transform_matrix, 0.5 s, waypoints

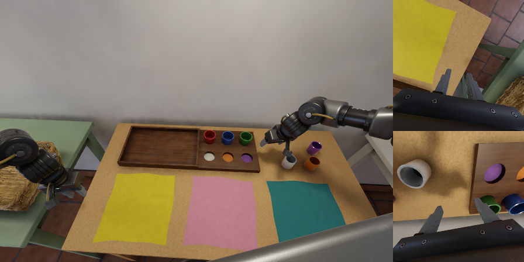R 533 -455 875, 31 -3 -95, 7 100 0, 75. L 460 360 892, 0 0 -100, 9 100 0, 35. Base. Head -12 50. Camera 125 -17 1545, 63 -13 -77, -21 -98 0
right matrix: -0.948 0.073 0.308 0.533 0.068 0.997 -0.026 -0.455 -0.310 -0.004 -0.951 0.875; gripper: 0.075
left matrix: -0.996 0.086 0.000 0.460 0.086 0.996 -0.001 0.360 -0.001 -0.001 -1.000 0.892; gripper: 0.035
base: 0.000 0.000 0.000
head: -0.210 0.872

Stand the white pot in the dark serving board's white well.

right matrix: -0.935 0.189 0.300 0.456 0.181 0.982 -0.054 -0.531 -0.305 0.004 -0.952 0.867
left matrix: -0.996 0.086 0.000 0.460 0.086 0.996 -0.001 0.360 -0.001 -0.001 -1.000 0.891
